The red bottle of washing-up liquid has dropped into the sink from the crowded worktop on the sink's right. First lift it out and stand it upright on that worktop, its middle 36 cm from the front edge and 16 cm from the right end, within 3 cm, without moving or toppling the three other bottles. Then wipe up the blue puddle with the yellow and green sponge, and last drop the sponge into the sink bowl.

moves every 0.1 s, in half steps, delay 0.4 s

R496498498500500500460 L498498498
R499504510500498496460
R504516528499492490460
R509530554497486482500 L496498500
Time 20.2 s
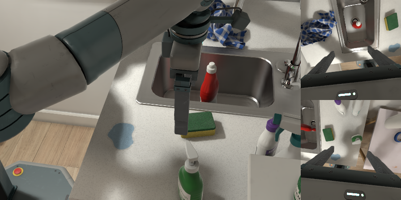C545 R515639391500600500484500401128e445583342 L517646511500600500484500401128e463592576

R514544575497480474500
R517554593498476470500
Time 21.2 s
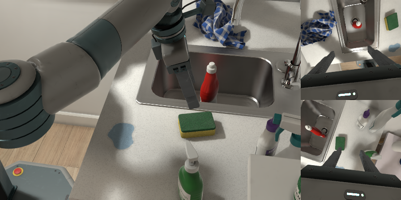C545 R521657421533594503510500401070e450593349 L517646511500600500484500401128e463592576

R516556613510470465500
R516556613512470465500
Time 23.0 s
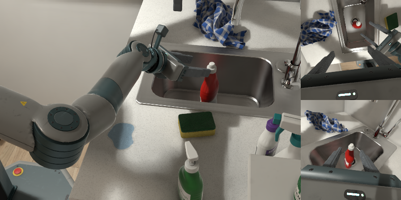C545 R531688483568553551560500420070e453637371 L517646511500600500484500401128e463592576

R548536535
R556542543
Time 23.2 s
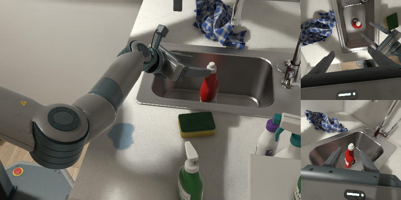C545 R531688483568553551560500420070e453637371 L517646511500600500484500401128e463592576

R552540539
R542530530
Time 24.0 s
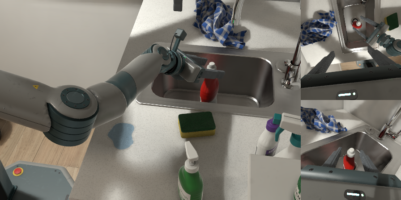C545 R544698492568553551560500420070e455640387 L517646511500600500484500401128e463592576

R498498498
hold
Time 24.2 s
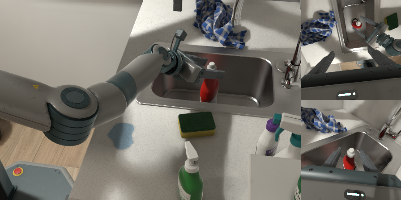C545 R544698492568553551560500420070e455640387 L517646511500600500484500401128e463592576

R496496496
hold
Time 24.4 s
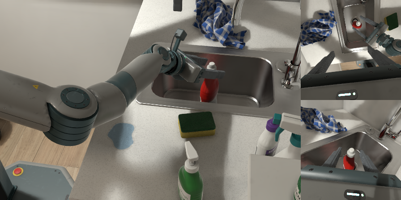C545 R544698492568553551560500420070e455640387 L517646511500600500484500401128e463592576

hold
hold
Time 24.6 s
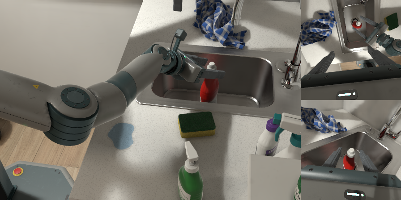C545 R544698492568553551560500420070e455640387 L517646511500600500484500401128e463592576

R496496498500500500460
R496496498500500500460
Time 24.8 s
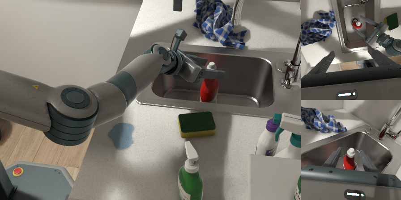C545 R544698492568553551560500420070e455640387 L517646511500600500484500401128e463592576

R498496498500500500473
R498498498
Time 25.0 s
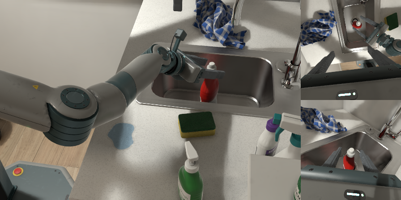C545 R544698492568553551560500420070e455640387 L517646511500600500484500401128e463592576

R498494498
R498474494500498500495
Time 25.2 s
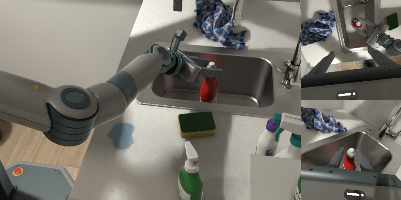C545 R544698492568553551560500420030e455640387 L517646511500600500484500401128e463592576

R499448488
R503414478500494498500
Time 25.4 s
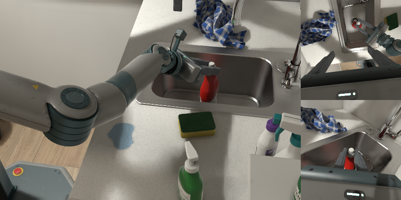C545 R544698492568553551560500420030e455640387 L517646511500600500484500401128e463592576

R502392466500490498500
R504380458502488498500
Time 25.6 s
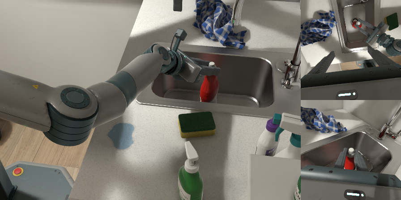C545 R544698492568553551560500420030e455639387 L517646511500600500484500401128e463592576

R506376458502488498500
R506376464502490498500
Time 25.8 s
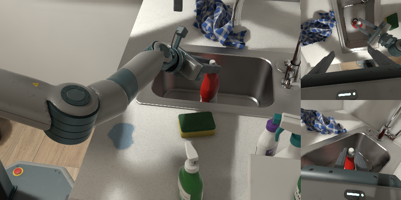C545 R544692490567554551561500421030e456634384 L517646511500600500484500401128e463592576

R506376468
R504374470500500498500
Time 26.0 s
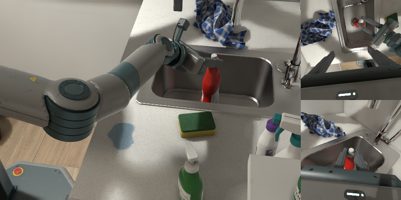C545 R544685488566554553563500422030e457630382 L517646511500600500484500401128e463592576

R504378462500504498500
R501384448500510498500
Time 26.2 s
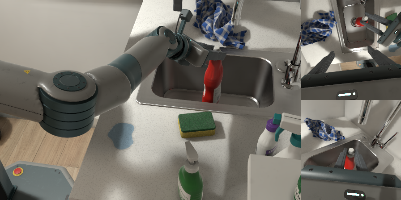C545 R545673484563553556566500425030e459617375 L517646511500600500484500401128e463592576

R498396430500512498500
R495412410500516500500
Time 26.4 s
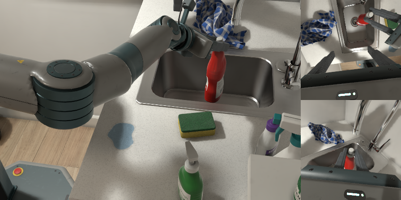C545 R546663481563553557567500425030e459608372 L517646511500600500484500401128e463592576

R492428396502516500500
R488444387502518500500
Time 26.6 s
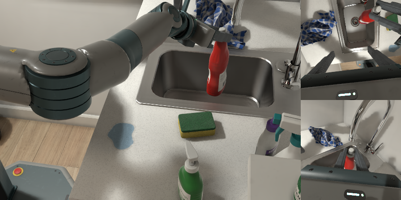C545 R546655479564553556566500425030e459604371 L517646511500600500484500401128e463592576

R487456381502518498500e463478420
R487466377500518498500
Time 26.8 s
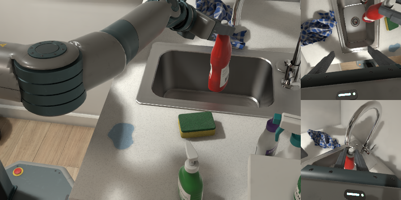C545 R546645471567554552562499421030e457595364 L517646511500600500484500401128e463592576

R487474375500516498500
R485480375500516498500
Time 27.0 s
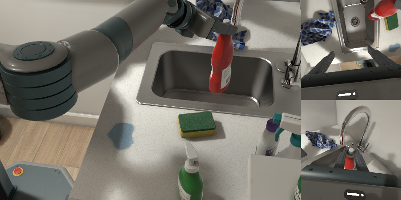C545 R546641462569554549558500418030e454592357 L517646511500600500484500401128e463592576

R485486375502516500500
R485494375502518500500
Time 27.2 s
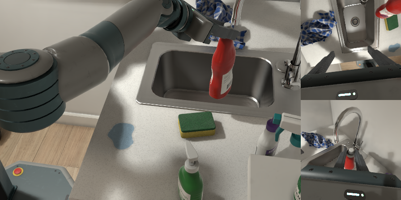C545 R545638452572553545553500415030e451590350 L517646511500600500484500401128e463592576

R487504375502518500500
R491520378500520498500
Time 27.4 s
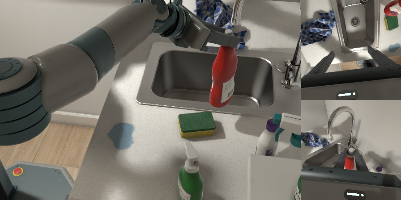C545 R544636441574553541549500413030e447589343 L517646511500600500484500401128e463592576

R496536384500520498500e459532446
R500558400500520500500e472544464
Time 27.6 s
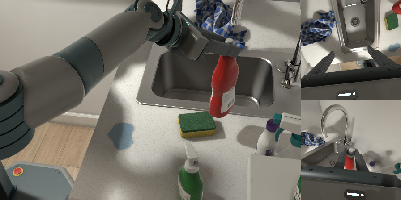C545 R543636431576553538545500411030e443589336 L517646511500600500484500401128e463592576

R504572420500518500500e481550475
R505574446
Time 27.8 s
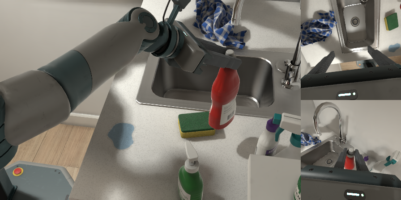C545 R543637420578553534540500408030e438591330 L517646511500600500484500401128e463592576

R504562468500508500500
R501544486
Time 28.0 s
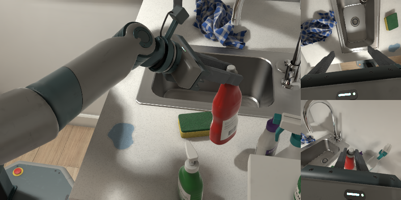C545 R543641411580553529534500406030e435594326 L517646511500600500484500401128e463592576

R496530494
hold
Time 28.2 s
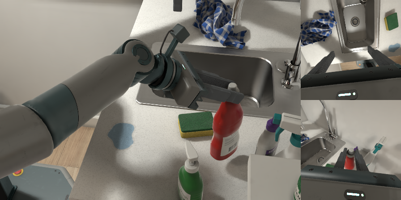C545 R544649405581553525530500405030e434599325 L517646511500600500484500401128e463592576

hold
hold
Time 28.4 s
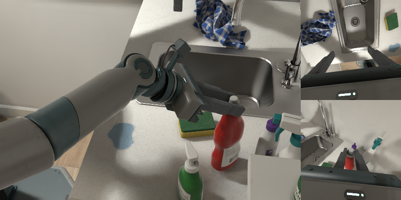C545 R544653404581553524529500404030e434602324 L517646511500600500484500401128e463592576

hold
R498502500500500500540
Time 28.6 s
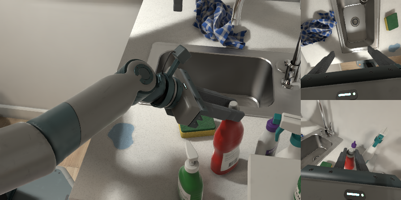C545 R544655404581553524528500404030e434604324 L517646511500600500484500401128e463592576

R498502500500500500540
R498502500500500500540
